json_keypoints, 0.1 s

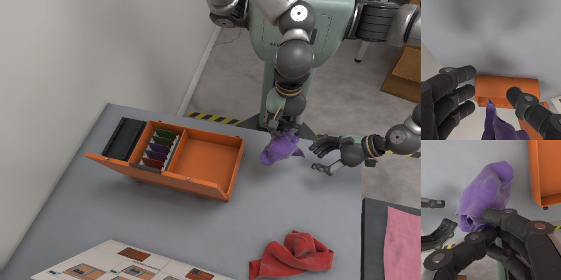R 483 24 257, 0 1 -100, -13 -99 -1, 0, tips 0 -3 143, 23 1 144, 0 12 148, -23 0 144. L 467 146 115, -1 -71 -71, 100 -1 0, 34, tips 0 27 144, 23 -25 146, 0 -25 146, -23 -25 147. Base. Camera 959 26 896, -51 -23 -83, -29 95 -9
{"right": {"points": [483.0, 22.3, 377.2, 484.6, 33.9, 257.4, 481.9, 14.1, 257.1], "thumb": [0.0, -3.0, 142.7], "index": [23.0, 0.6, 144.4], "middle": [0.0, 12.0, 148.4], "ring": [-23.0, -0.2, 143.9]}, "left": {"points": [467.6, 231.1, 199.4, 494.0, 146.2, 114.5, 439.8, 146.5, 114.6], "thumb": [0.0, 26.7, 144.4], "index": [23.0, -25.0, 146.3], "middle": [0.0, -25.2, 146.2], "ring": [-23.0, -25.0, 146.7]}, "base": [0.0, 0.0, 0.000]}

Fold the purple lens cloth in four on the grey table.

{"right": {"points": [483.0, 22.3, 377.2, 484.7, 33.9, 257.4, 481.9, 14.0, 257.1], "thumb": [0.0, 4.3, 139.1], "index": [23.0, -0.2, 144.1], "middle": [0.0, -0.5, 143.7], "ring": [-23.0, -0.4, 143.9]}, "left": {"points": [467.5, 217.1, 203.7, 492.5, 132.3, 118.7, 441.2, 132.6, 118.8], "thumb": [0.0, 24.1, 143.9], "index": [23.0, -23.7, 146.4], "middle": [0.0, -24.3, 146.3], "ring": [-23.0, -23.5, 146.2]}}
